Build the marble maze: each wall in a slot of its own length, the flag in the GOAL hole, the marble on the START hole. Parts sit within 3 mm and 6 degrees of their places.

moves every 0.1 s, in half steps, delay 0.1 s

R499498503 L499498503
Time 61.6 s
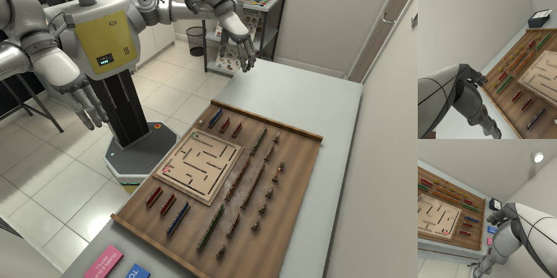C550 R418591354500600500569500428104t509490633i525612635m507613635r489613631e325579354 L514604428500600500431500572104t509510633i525388635m506387635r489387631e518597521

B502497503
B508489510
B517478520
B526467530
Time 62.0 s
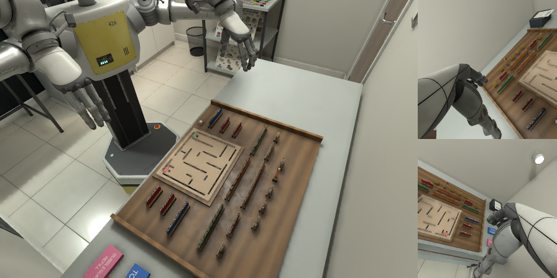C550 R420590353500600500570500429104t509490633i525612635m507613635r489613631e327579351 L515603428500600500430500571104t509510633i525388635m506387635r489387631e517597521

B533459538
B538453543
B541450546
B541450547
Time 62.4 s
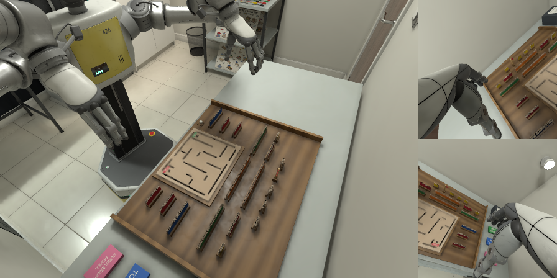C550 R434591337500600500578500437104t509490633i525612635m507613635r489613631e340579329 L520604422500600500422500563104t509510633i525388635m506387635r489387631e512597516

B539453545
B534458539
B528465533
B520475524
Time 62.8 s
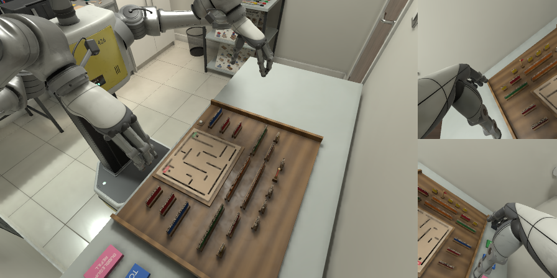C550 R452591323500600500585500447104t509490633i525612635m507613635r489613631e360579302 L526604417500600500415500553104t509510633i525388635m506387635r489387631e507597510

B511486513
hold
hold
hold
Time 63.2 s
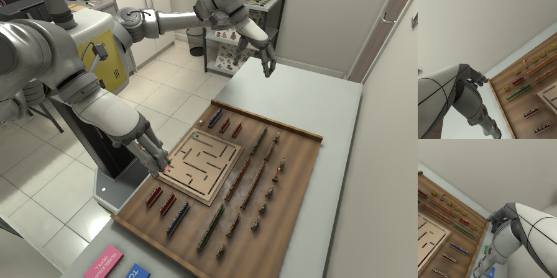C550 R457591320500600500587500450104t509490633i525612635m507613635r489613631e368579293 L528604417500600500414500550104t509510633i525388635m506387635r489387631e505597508

hold
hold
hold
hold
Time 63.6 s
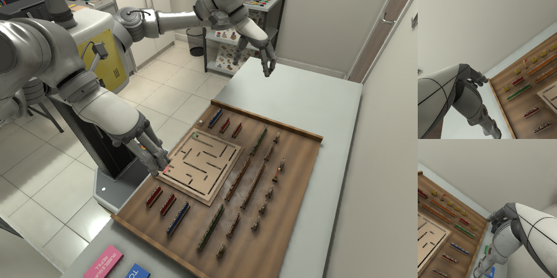C550 R457591320500600500587500450104t509490633i525612635m507613635r489613631e368579293 L528604417500600500414500550104t509510633i525388635m506387635r489387631e506597508

hold
hold
hold
L498498501
R498490501e504494501 L498490501e501494497
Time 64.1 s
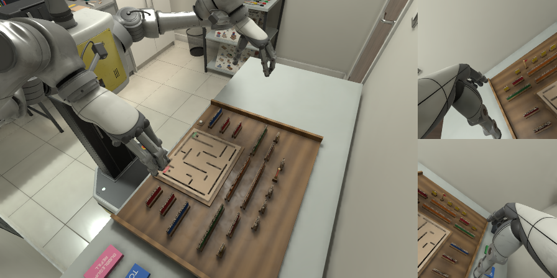C550 R457591320500600500587500450104t509490633i525612635m507613635r489613631e368579293 L528604417500600500414500550104t509510633i525388635m506387635r489387631e506597508

R499476503e504480501 L499476503e501480497
R497458503e504466501 L499460503e501466496
R497446503e507456502 L497446503e502456493
R499450503e506458500 L496450501e501456496
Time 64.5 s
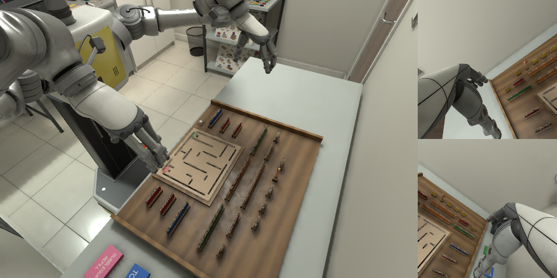C550 R457587320500600500586500450104t509490633i525612635m507613635r489613631e368575293 L528599417500600500414500550104t509510633i525388635m506387635r489387631e506593508

R498454501e504458501 L498454501e501456497
R498458501e504460501 L498458501e501460497
R499456503e504460501 L499456503e501460496
R499458503e504462501 L499458503e501462497
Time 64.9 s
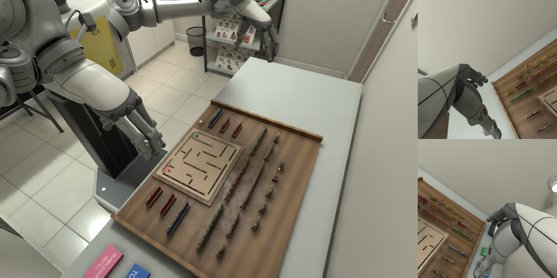C550 R457577320500600500586500450104t509490633i525612635m507613635r489613631e368566294 L528590417500600500414500550104t509510633i525388635m506387635r489387631e506583508

R499462503e504464501 L499462503e501464497
R498462501e504466499 L498462501e501466496
R498462501e502464499 L498462501e501464497
R496470501e499468498 L498470501e500468500
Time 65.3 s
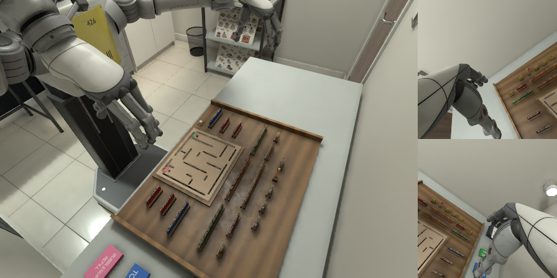C550 R457569320500600500586500450104t509490633i525612635m507613635r489613631e368558294 L528582417500600500414500550104t509510633i525388635m506387635r489387631e506575508

R497486503 L497486503
hold
hold
hold
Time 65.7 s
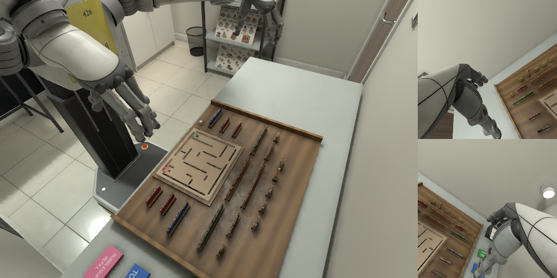C550 R457566320500600500586500450104t509490633i525612635m507613635r489613631e368554293 L528578417500600500414500550104t509510633i525388635m506387635r489387631e506571508

hold
hold
R497498505502500499500
R503504514508500497500
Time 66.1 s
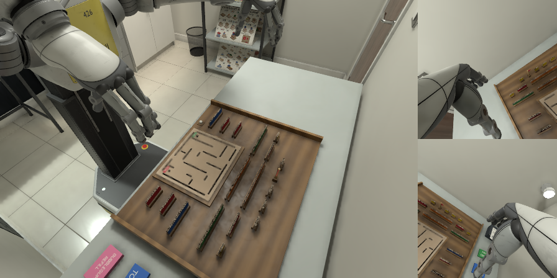C550 R457565320500600500587500450104t509490633i525612635m507613635r489613631e368554293 L528578417500600500414500550104t509510633i525388635m506387635r489387631e506571508

R509512527517500494500e502510499
R514518542528500490500e499516498
R517522556539502489500e499526496
R518522572551506487500e499532496
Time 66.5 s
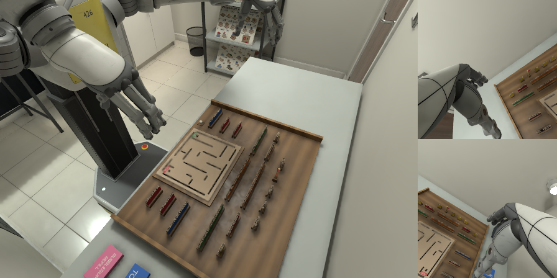C550 R459568325503599511586503450104t509490633i525612635m507613635r489613631e367555293 L528578417500600500414500550104t509510633i525388635m506387635r489387631e506571508

R518522585563508487500e494538496
R517514594578512488500e490546495
R513502597592518492500e486548496
R513486595603524499500e488552496
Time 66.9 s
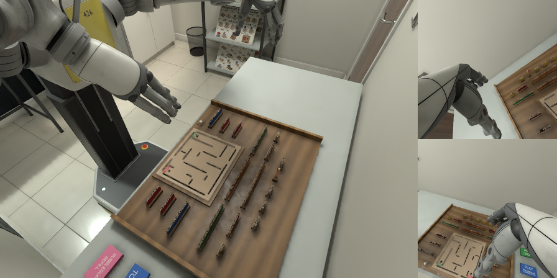C550 R463572343513585551584517449104t509490633i525612635m507613635r489613631e366562292 L528578417500600500414500550104t509510633i525388635m506387635r489387631e506571508

R512470585616530507500e487560498
R515454564630534516500e478562499
R518446534641540524500e473568501
R527438497651544534500e472570503
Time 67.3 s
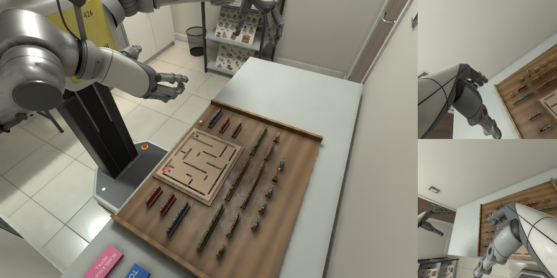C550 R467564362527526593573557463104t509490633i525612635m506613635r489613631e362573292 L528578417500600500414500550104t509510633i525388635m506387635r489387631e506571508

R538436462658544542500e481572506
R554428433662540543500e501566510
R569436409665536544500e519566513
R579464389667534545500e533562516
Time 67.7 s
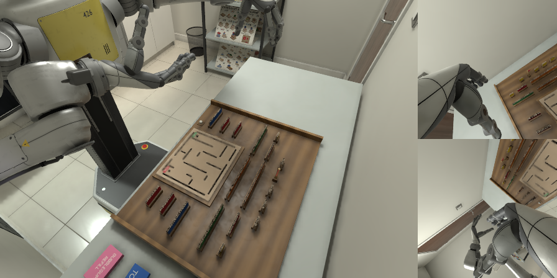C550 R476547355557446562550583526104t509490633i525612635m506613635r489613631e358585292 L528578417500600500414500550104t509510633i525388635m506387635r489387631e506571508

R583516377667532552500
R581576376665532558500
R573634391661534564500e535564524
R557680420654536571500e534564526
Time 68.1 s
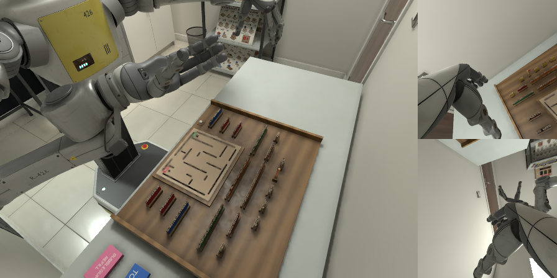C550 R494549327583451474543527586104t509490633i525612635m506613635r489613631e364596295 L528578417500600500414500550104t509510633i525388635m506387635r489387631e506571508

R536708456648536575500
R508698480634542571500e528538520
R482658489616548562500e521518512
R465614489599554551500e518500504
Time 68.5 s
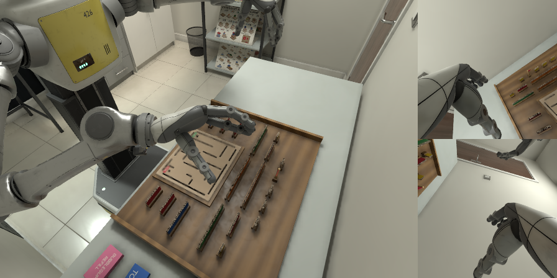C550 R502592313574540446567467567104t509490633i525612635m506613635r489613631e370607300 L528578417500600500414500550104t509510633i525388635m506387635r489387631e506571508

R456584489584556542500e513492500
R453570493572558537500e515490499
R453558497560556533500e515490499
R456548500550554530500e515492499
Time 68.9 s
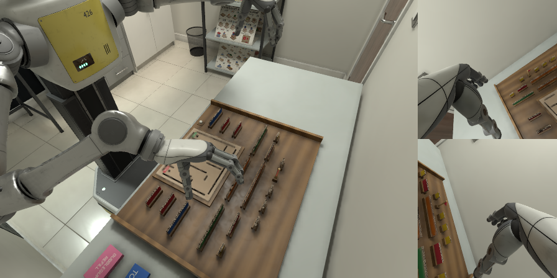C550 R493614312536587467593466512104t509490633i525612635m506613635r489613631e371606301 L528578417500600500414500550104t509510633i525388635m506387635r489387631e506571508

R456540500542550526500e513492500
R458532501535544522500e511494501
R463524502527538518500e511494501
R469518502520532516500e511496501
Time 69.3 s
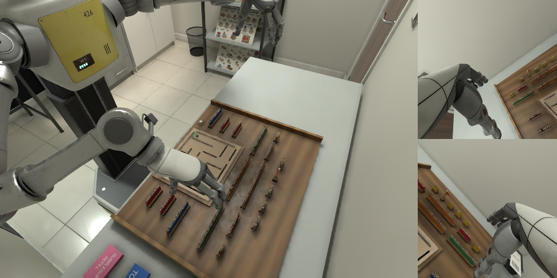C550 R483624313511599489594486470104t509490633i525612635m506613635r489613631e373605300 L528578417500600500414500550104t509510633i525388635m506387635r489387631e506571508

R477512501513526513500e511498503
R484508501510518509500e509496501
R491504503
R494500502501502502500
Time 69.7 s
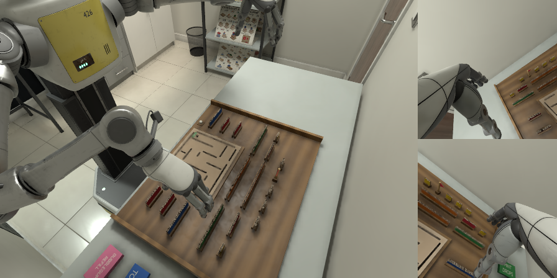C550 R478627313501600500587499451104t509490633i525612635m506613635r489613631e374604300 L528578417500600500414500550104t509510633i525388635m506387635r489387631e506571508

hold
hold
R498498501500500500500
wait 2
R496496501
hold
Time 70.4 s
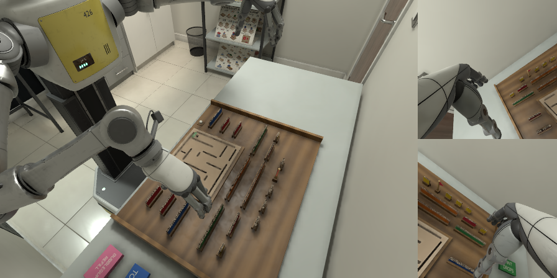C550 R477628313500600500587500450104t509490633i525612635m506613635r489613631e374604300 L528578417500600500414500550104t509510633i525388635m506387635r489387631e506571508

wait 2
Li499500500m500502500
Li497500500m499521498r499511501
Li494500500m499547484r499545493
Li493500500m500558458r500563468
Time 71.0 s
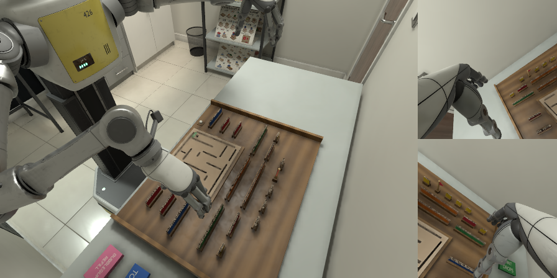C550 R477628313500600500587500450104t509490633i525612635m506613635r489613631e374604300 L528578417500600500414500550103t509510633i524387635m506394635r488389632e506571508

Lm501541454r501553444
Lm501517468r502524450
Lm501504487
Lm500501493
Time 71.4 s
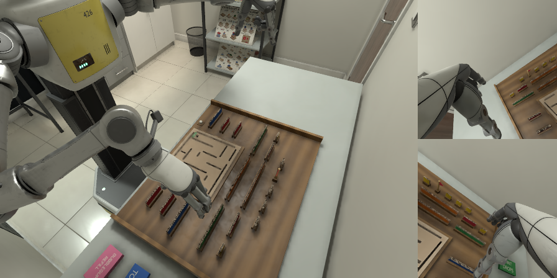C550 R477627313500600500587500450104t509490633i525612635m506613635r489613631e374604300 L528578417500600500414500550073t509510633i517389635m506453588r489457580e506571508

Lm500500495
Ri499500500m500498500
Ri497500500m499479498r499489501
Ri494500500m498453484r499455493
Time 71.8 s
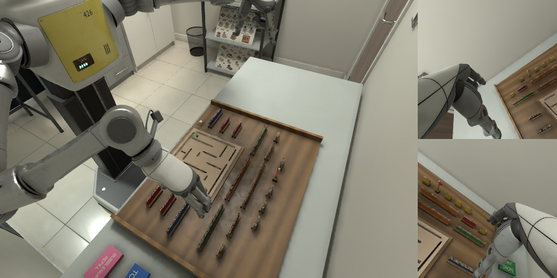C550 R477627313500600500587500450104t509490633i525612635m506612635r489613631e374604300 L528578417500600500414500550072t509510633i517389635m506453581r489457572e506571508

Ri493500500m500442458r500437468
Rm501459454r501447444
Rm502483468r502476450
hold
